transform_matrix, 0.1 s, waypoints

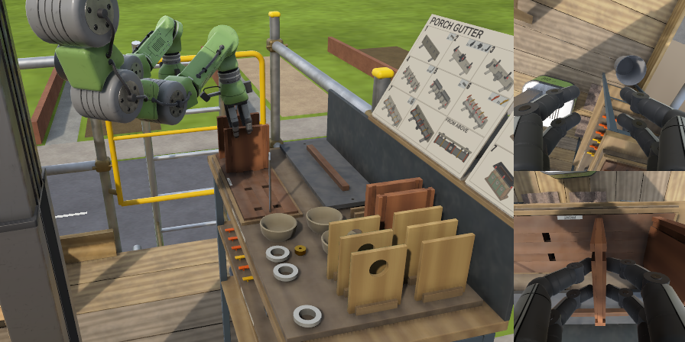R 463 187 159, 16 -1 -99, 4 100 0, 8, tips 18 -12 146, 18 12 146, -18 12 145, -18 -12 145. L 330 561 133, 0 0 -100, 97 26 0, 46, tips 18 31 146, 18 -31 147, -18 -31 147, -18 31 147. Base. Camera 123 -1152 685, 25 87 -43, 96 -29 -2
right matrix: -0.986 0.042 0.163 0.463 0.041 0.999 -0.009 0.187 -0.163 -0.002 -0.987 0.159; gripper: 0.008; thumb: 0.018 -0.012 0.146; index: 0.018 0.012 0.146; middle: -0.018 0.012 0.145; ring: -0.018 -0.012 0.145
left matrix: -0.261 0.965 0.000 0.330 0.965 0.261 0.001 0.561 0.001 0.001 -1.000 0.133; gripper: 0.046; thumb: 0.018 0.031 0.146; index: 0.018 -0.031 0.147; middle: -0.018 -0.031 0.147; ring: -0.018 0.031 0.147
base: 0.000 0.000 0.000

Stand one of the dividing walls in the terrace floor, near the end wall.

right matrix: -0.985 0.041 0.166 0.463 0.043 0.999 0.008 0.186 -0.166 0.015 -0.986 0.156; gripper: 0.000; thumb: 0.018 0.016 0.129; index: 0.018 -0.029 0.117; middle: -0.018 -0.027 0.119; ring: -0.018 0.027 0.119
left matrix: -0.257 0.966 0.000 0.331 0.966 0.257 -0.003 0.561 -0.003 -0.001 -1.000 0.133; thumb: 0.018 0.032 0.147
